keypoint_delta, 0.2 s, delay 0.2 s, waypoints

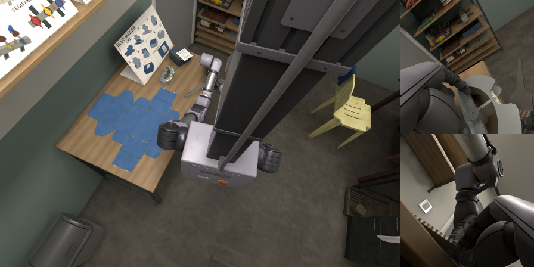R 199 1103 915, -65 6 76, -9 -100 1, 0, tips 15 39 124, 21 53 125, 5 53 125, -11 54 121, -29 50 109. L 166 1084 992, 1 100 1, -24 1 -97, 51, tips 17 -2 126, 25 -93 127, 5 -44 73, -11 -40 65, -27 -38 58. Base. Camera 1940, 9 90 42, 99 -10 0

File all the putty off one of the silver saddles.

R512498513502502501502502501t506536480i498478489m500491495r500497499l500500500 L499510496500500492505499510t498506499i500496500m500500499r500500499l500500500 B500500500
